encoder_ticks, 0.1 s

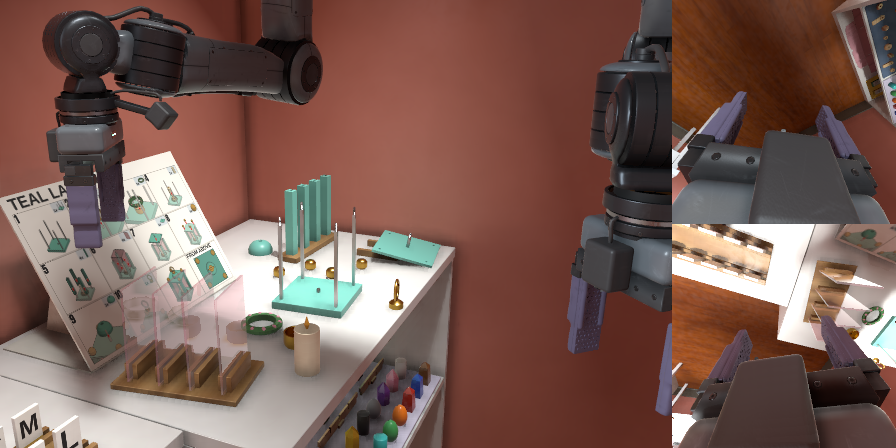R joints -11 6 -2 114 25 -103 32, 360 -290 291, 0 0 -100, -80 -60 0, 94. L joints -25 -1 4 118 18 -93 -59, 280 291 245, 0 0 -100, -60 -80 0, 94. Torso joints 786. Base. Camera 827 355 522, -80 -53 -30, -55 83 0
1922,2114,2027,3340,2330,873,2410,94,1762,2039,2089,3386,2256,994,1379,94,786,0,0,2048

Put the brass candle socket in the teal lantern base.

1922,2116,2025,3339,2329,873,2412,94,1761,2038,2091,3387,2256,994,1377,94,786,-5,-14,1966
